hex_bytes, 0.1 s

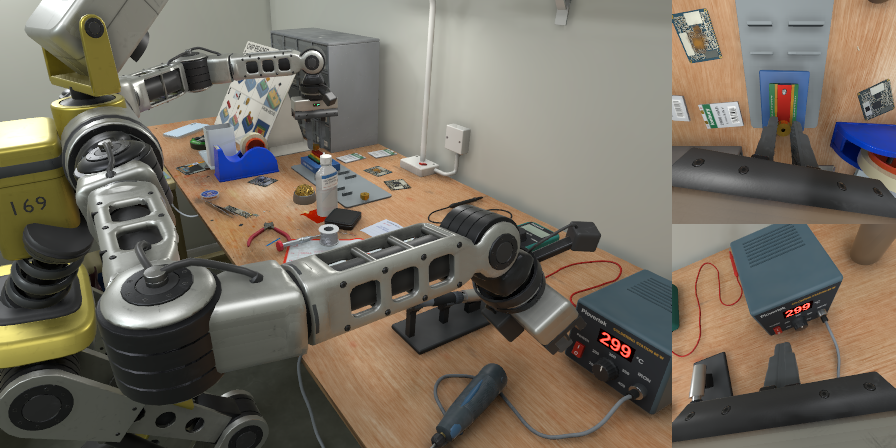R 258 392 455, 60 77 21, 33 0 -94, 0. L -60 394 1229, 0 100 0, -96 0 -28, 19. Base. Camera 460, -1 46 89, 100 2 0

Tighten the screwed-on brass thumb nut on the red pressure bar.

800800800800800800FFF80080E80180E803AB6E24800800800
